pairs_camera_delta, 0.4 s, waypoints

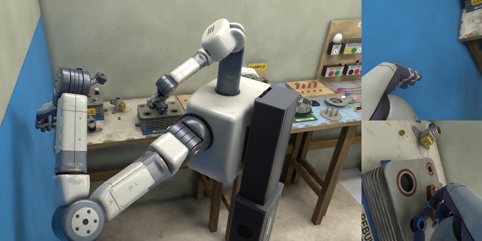R -88 -41 1599, 29 68 68, -71 -33 63, 9, tips 18 29 106, 18 63 108, 7 44 65, -10 42 58, -22 41 53. L -339 35 964, -3 85 52, 79 34 -51, 96, tips 15 12 123, 21 -106 124, 4 -106 125, -13 -107 122, -28 -104 102. Base. Camera 879, 3 -86 -52

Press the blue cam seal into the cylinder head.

R: position x=-1 y=+5 z=+3 rotation rx=-0.4 ry=-0.1 rz=+0.2 grip=-3 thumb thumb_x=+0 thumb_y=+1 thumb_z=-1 index index_x=+1 index_y=-4 index_z=-2 middle middle_x=+0 middle_y=+0 middle_z=+0 ring ring_x=+0 ring_y=+0 ring_z=+0 little little_x=+0 little_y=+0 little_z=+0 | L: position x=+0 y=+0 z=+0 | base forward=+0 left=+0 turn_left=+0.0
